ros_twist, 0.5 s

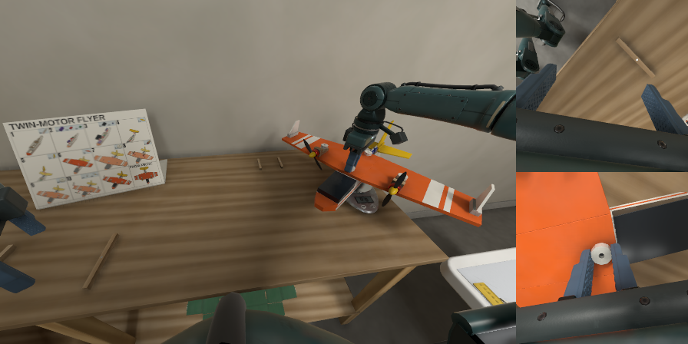R 528 -361 164, -1 1 -100, -60 80 1, 23. L 311 348 209, 0 -1 -100, 86 51 0, 107. Base. Head -7 38. Camera 115 -11 494, 78 -10 -62, -13 -99 0

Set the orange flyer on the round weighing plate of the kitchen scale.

right_twist: {linear: {x: 0.036, y: -0.122, z: -0.030}, angular: {x: -0.01, y: 0.00, z: -0.10}}
right_gripper: {position: 0.013}
left_twist: {linear: {x: 0.000, y: 0.000, z: 0.000}, angular: {x: 0.00, y: 0.00, z: 0.00}}
left_gripper: {position: 0.107}
cmd_vel: {linear: {x: 0.000, y: 0.000}, angular: {z: 0.000}}
head: {pan: 0.00, tilt: 0.00}
